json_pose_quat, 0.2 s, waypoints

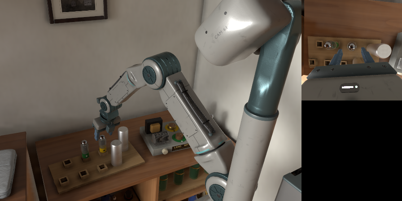R 678 145 135, 36 5 -93, 14 -99 0, 60. Base. Camera -322 501 921, 74 -44 -50, -50 -87 3
{"arm": {"position": [0.678, 0.145, 0.135], "rotation": [0.011, -0.981, -0.068, -0.183], "gripper": 0.060}, "base": [0.000, 0.000, 0.000]}

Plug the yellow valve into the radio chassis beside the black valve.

{"arm": {"position": [0.692, 0.146, 0.100]}}
